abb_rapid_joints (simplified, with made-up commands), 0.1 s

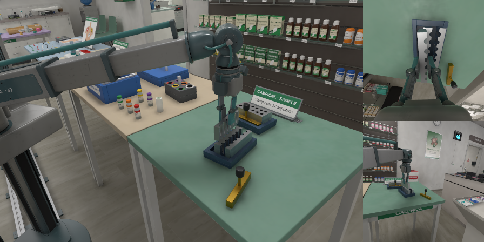R joints -19 99 165 191 0 -99 122, 810 266 975, 0 0 -100, 98 -22 0, 16. Torso joints 583. Base. Camera 991 -391 1340, -40 78 -48, 91 41 -7
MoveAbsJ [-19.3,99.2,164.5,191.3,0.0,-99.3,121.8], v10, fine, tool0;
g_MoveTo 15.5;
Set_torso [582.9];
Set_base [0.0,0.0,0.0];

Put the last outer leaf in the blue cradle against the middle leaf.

MoveAbsJ [-20.0,99.0,158.3,184.9,0.0,-99.1,127.0], v300, fine, tool0;
g_MoveTo 0.3;
Set_base [-0.1,0.0,0.0];
